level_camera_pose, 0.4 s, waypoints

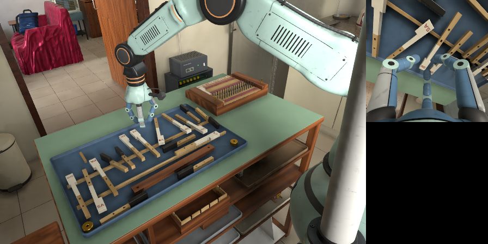R -170 497 778, 1 100 1, -80 1 -60, 34, tips 0 -25 146, 21 12 147, -21 13 147. Base. Camera 1415, -3 55 84, 100 5 0
R457624444501600501420501440034t500500500i500500500m500500500 B500500500

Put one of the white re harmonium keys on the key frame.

R454634440500600501420500440034i499500500
